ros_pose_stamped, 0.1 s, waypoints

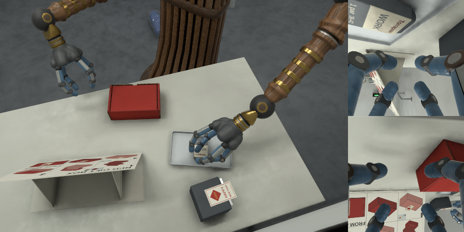R 625 -101 120, 21 56 -80, -24 82 52, 85, tips 0 -53 178, 52 0 179, 0 52 179, -53 0 179. L 617 461 100, 70 -40 -59, -2 82 -57, 46, tips 0 33 179, 33 0 179, 0 -33 179, -33 0 179. Base. Camera 956 562 992, -41 -26 -87, -54 84 0
right_pose: {position: {x: 0.6248, y: -0.1007, z: 0.1198}, orientation: {x: -0.085, y: 0.945, z: 0.285, w: 0.135}}
right_gripper: {position: 0.0852}
right_thumb: {thumb_x: 0.0000, thumb_y: -0.0526, thumb_z: 0.1784}
right_index: {index_x: 0.0521, index_y: 0.0001, index_z: 0.1786}
right_middle: {middle_x: 0.0001, middle_y: 0.0521, middle_z: 0.1790}
right_ring: {ring_x: -0.0527, ring_y: 0.0001, ring_z: 0.1792}
left_pose: {position: {x: 0.6174, y: 0.4612, z: 0.1001}, orientation: {x: -0.121, y: 0.885, z: -0.274, w: 0.358}}
left_gripper: {position: 0.0463}
left_thumb: {thumb_x: 0.0000, thumb_y: 0.0330, thumb_z: 0.1789}
left_index: {index_x: 0.0329, index_y: 0.0000, index_z: 0.1789}
left_middle: {middle_x: -0.0002, middle_y: -0.0330, middle_z: 0.1790}
left_ring: {ring_x: -0.0331, ring_y: 0.0004, ring_z: 0.1787}
base: {forward: 0.0000, left: 0.0000, turn_left: 0.000}

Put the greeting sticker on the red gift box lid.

right_pose: {position: {x: 0.6248, y: -0.1013, z: 0.1200}, orientation: {x: -0.082, y: 0.945, z: 0.285, w: 0.136}}
right_gripper: {position: 0.0844}
right_thumb: {thumb_x: 0.0000, thumb_y: -0.0527, thumb_z: 0.1784}
right_index: {index_x: 0.0518, index_y: 0.0000, index_z: 0.1785}
right_middle: {middle_x: 0.0005, middle_y: 0.0515, middle_z: 0.1792}
right_ring: {ring_x: -0.0526, ring_y: 0.0001, ring_z: 0.1793}
left_pose: {position: {x: 0.5903, y: 0.5387, z: 0.1269}, orientation: {x: -0.123, y: 0.884, z: -0.273, w: 0.359}}
left_gripper: {position: 0.0465}
left_thumb: {thumb_x: 0.0000, thumb_y: 0.0328, thumb_z: 0.1788}
left_index: {index_x: 0.0334, index_y: 0.0000, index_z: 0.1789}
left_middle: {middle_x: -0.0001, middle_y: -0.0329, middle_z: 0.1790}
left_ring: {ring_x: -0.0328, ring_y: 0.0004, ring_z: 0.1786}
base: {forward: 0.0001, left: 0.0004, turn_left: 0.000}
